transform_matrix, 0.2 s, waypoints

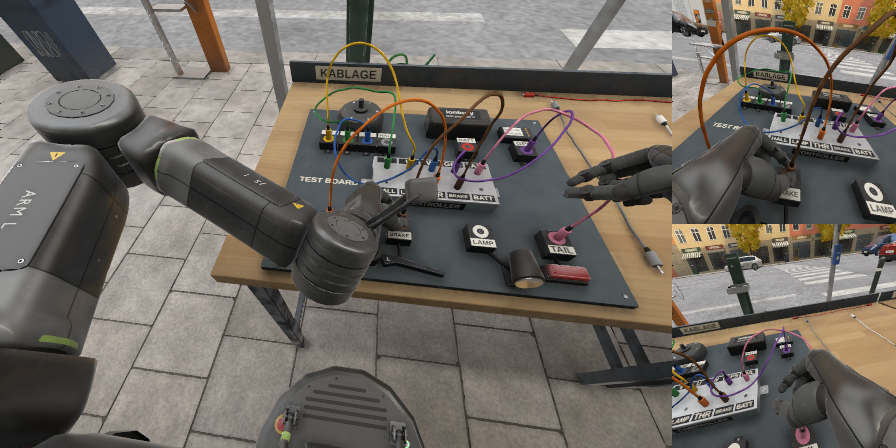R 455 -306 129, 31 60 -74, 89 -46 1, 2, tips 15 35 124, 16 59 125, 6 43 74, -10 40 66, -22 39 60. L 422 -57 58, 29 -61 -74, -91 -40 -2, 0, tips 17 -37 124, 18 -59 127, 7 -45 63, -10 -43 56, -22 -42 51. Base. Camera 147 8 419, 57 9 -82, 12 -99 -2
right matrix: 0.334 0.890 0.311 0.455 0.661 -0.456 0.596 -0.306 0.672 0.006 -0.740 0.129; gripper: 0.002; thumb: 0.015 0.035 0.124; index: 0.016 0.059 0.125; middle: 0.006 0.043 0.074; ring: -0.010 0.040 0.066; little: -0.022 0.039 0.060
left matrix: 0.284 -0.915 0.288 0.422 -0.680 -0.404 -0.612 -0.057 0.676 -0.022 -0.736 0.058; gripper: 0.000; thumb: 0.017 -0.037 0.124; index: 0.018 -0.059 0.127; middle: 0.007 -0.045 0.063; ring: -0.010 -0.043 0.056; little: -0.022 -0.042 0.051
base: 0.000 0.000 0.000

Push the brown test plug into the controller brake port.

right thumb: 0.015 0.034 0.124; index: 0.016 0.059 0.126; little: -0.021 0.039 0.060
left matrix: 0.286 -0.915 0.285 0.422 -0.682 -0.403 -0.610 -0.057 0.673 -0.019 -0.739 0.055; gripper: 0.001; index: 0.021 -0.060 0.127
